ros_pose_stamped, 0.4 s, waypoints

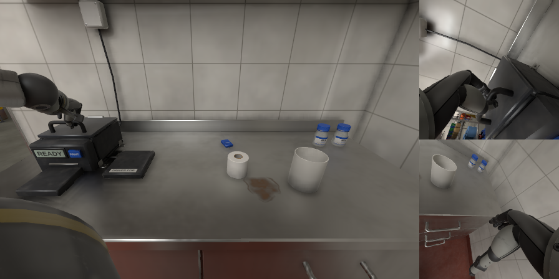R 604 -99 165, -7 0 -100, 100 0 -7, 81, tips 13 -10 103, 18 89 104, 3 90 105, -11 90 102, -24 88 86. L 363 732 141, -12 50 -86, -67 -68 -30, 3, tips 14 -31 104, 18 -45 106, 3 -48 104, -11 -49 101, -23 -42 92. Camera 305 66 342, 63 63 -45, 71 -71 0
right_pose: {position: {x: 0.6037, y: -0.0992, z: 0.1650}, orientation: {x: -0.706, y: -0.707, z: 0.025, w: 0.025}}
right_gripper: {position: 0.0806}
right_thumb: {thumb_x: 0.0125, thumb_y: -0.0104, thumb_z: 0.1033}
right_index: {index_x: 0.0178, index_y: 0.0890, index_z: 0.1043}
right_middle: {middle_x: 0.0033, middle_y: 0.0896, middle_z: 0.1053}
right_ring: {ring_x: -0.0105, ring_y: 0.0899, ring_z: 0.1022}
right_little: {little_x: -0.0237, little_y: 0.0878, little_z: 0.0858}
left_pose: {position: {x: 0.3628, y: 0.7317, z: 0.1406}, orientation: {x: -0.904, y: 0.334, z: 0.149, w: 0.221}}
left_gripper: {position: 0.0026}
left_thumb: {thumb_x: 0.0137, thumb_y: -0.0313, thumb_z: 0.1044}
left_index: {index_x: 0.0179, index_y: -0.0449, index_z: 0.1063}
left_middle: {middle_x: 0.0034, middle_y: -0.0480, middle_z: 0.1041}
left_ring: {ring_x: -0.0106, ring_y: -0.0489, ring_z: 0.1013}
left_little: {little_x: -0.0229, little_y: -0.0423, little_z: 0.0917}

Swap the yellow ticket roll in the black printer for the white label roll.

right_pose: {position: {x: 0.6029, y: -0.1001, z: 0.1654}, orientation: {x: -0.706, y: -0.707, z: 0.024, w: 0.025}}
left_pose: {position: {x: 0.3765, y: 0.7448, z: 0.1911}, orientation: {x: -0.904, y: 0.340, z: 0.155, w: 0.207}}
left_gripper: {position: 0.0000}
left_thumb: {thumb_x: 0.0154, thumb_y: -0.0529, thumb_z: 0.0942}
left_index: {index_x: 0.0165, index_y: -0.0309, index_z: 0.1001}
left_middle: {middle_x: 0.0035, middle_y: -0.0454, middle_z: 0.1031}
left_ring: {ring_x: -0.0106, ring_y: -0.0485, ring_z: 0.1010}
left_little: {little_x: -0.0230, little_y: -0.0422, little_z: 0.0917}
